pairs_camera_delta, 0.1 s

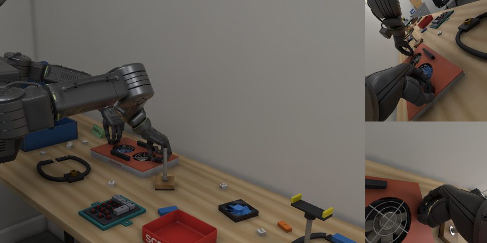R -81 123 1500, -3 95 31, 100 1 6, 19, tips 13 24 104, 21 55 105, 5 55 105, -8 34 52, -18 33 48. L -259 68 1648, -4 95 32, -70 -25 67, 19, tips 12 -23 104, 20 -54 105, 5 -55 105, -8 -34 53, -17 -33 49. Base. Camera 629, 3 -95 -31

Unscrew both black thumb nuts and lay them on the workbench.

R: position x=+0 y=+0 z=+0 rotation rx=+1.0 ry=-21.9 rz=-7.0 grip=-15 thumb thumb_x=+1 thumb_y=+15 thumb_z=-5 index index_x=-1 index_y=-10 index_z=-3 middle middle_x=+0 middle_y=-8 middle_z=-3 ring ring_x=+0 ring_y=+0 ring_z=-2 little little_x=+1 little_y=+0 little_z=-2 | L: position x=-1 y=+0 z=+1 rotation rx=+1.3 ry=-26.0 rz=-8.8 grip=-15 thumb thumb_x=+1 thumb_y=-12 thumb_z=-3 index index_x=-1 index_y=+8 index_z=-2 middle middle_x=+0 middle_y=+6 middle_z=-2 ring ring_x=+0 ring_y=+0 ring_z=-2 little little_x=+0 little_y=+0 little_z=-2 | base forward=+0 left=+0 turn_left=+0.0
